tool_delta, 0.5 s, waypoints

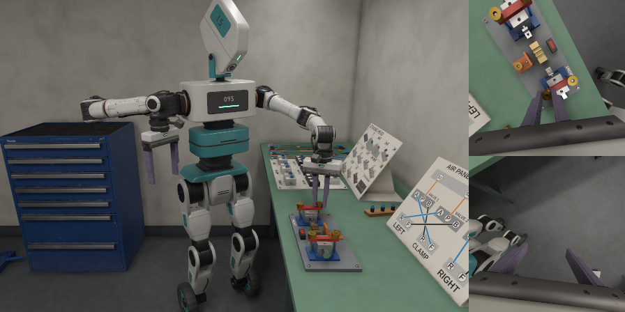R -257 394 1069, 0 100 0, -58 0 -81, 100. L 307 513 1075, 0 100 -1, -91 0 40, 23. Base. Camera 602, 0 29 96, 100 2 0

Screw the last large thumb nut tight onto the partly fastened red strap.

R500500500 L500500500499500615491 B500500500
